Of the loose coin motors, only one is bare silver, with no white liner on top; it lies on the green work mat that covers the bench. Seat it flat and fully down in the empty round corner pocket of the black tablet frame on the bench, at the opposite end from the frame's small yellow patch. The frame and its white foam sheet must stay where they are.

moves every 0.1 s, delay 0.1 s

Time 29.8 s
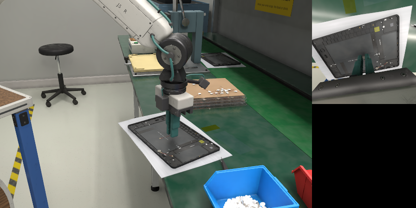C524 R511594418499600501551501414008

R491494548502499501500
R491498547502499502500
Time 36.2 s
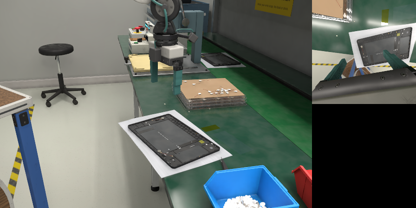C524 R507571445500600500553500415110

hold
hold
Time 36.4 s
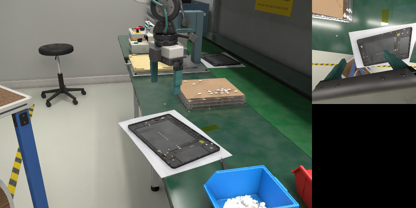C524 R507571445500600500553500415110

done
